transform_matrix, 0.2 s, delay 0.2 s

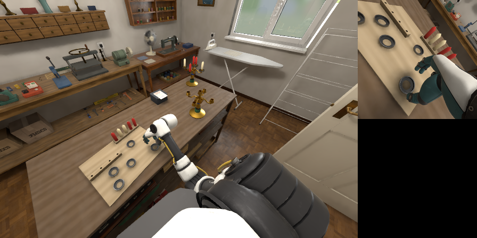R 473 -173 68, 0 0 -100, 77 64 0, 61, tips 15 9 125, 23 85 125, 6 85 126, -10 40 66, -21 39 60. Base. Head -37 46. Camera 56 -52 696, 55 -42 -72, -61 -79 0
matrix: -0.637 0.771 0.000 0.473 0.771 0.637 0.002 -0.173 0.002 0.001 -1.000 0.068; gripper: 0.061; thumb: 0.015 0.009 0.125; index: 0.023 0.085 0.125; middle: 0.006 0.085 0.126; ring: -0.010 0.040 0.066; little: -0.021 0.039 0.060
base: 0.000 0.000 0.000
head: -0.653 0.800

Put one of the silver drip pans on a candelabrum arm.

matrix: -0.637 0.771 0.000 0.473 0.771 0.637 0.002 -0.174 0.002 0.001 -1.000 0.048; thumb: 0.015 0.008 0.125; little: -0.021 0.039 0.059
head: -0.652 0.800
